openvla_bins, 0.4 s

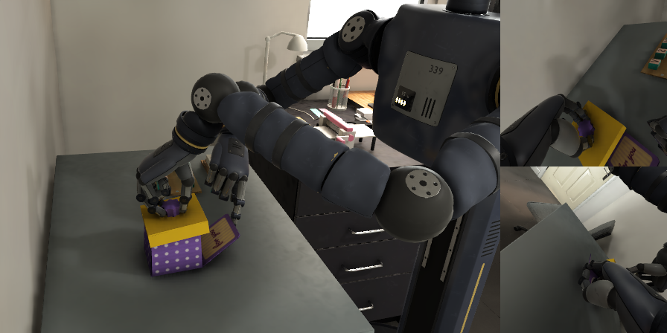R -55 77 949, -36 88 31, 17 38 -91, 0, tips 33 78 94, 29 110 121, 6 40 64, -10 38 59, -22 37 55. L -136 68 818, 9 88 47, 99 -4 -11, 19, tips 16 -28 124, 24 -62 125, 6 -61 125, -10 -43 56, -22 -41 51. Base. Camera 519, 7 -91 -41

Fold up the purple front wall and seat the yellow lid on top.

111 124 119 107 117 136 0 128 128 128 127 128 128 128 128 128 128 128 128 128 128 128 125 125 126 137 140 103 10 128 128 128 128 128 128 128 128 128 128 128 128 128 128 128 128 128 128
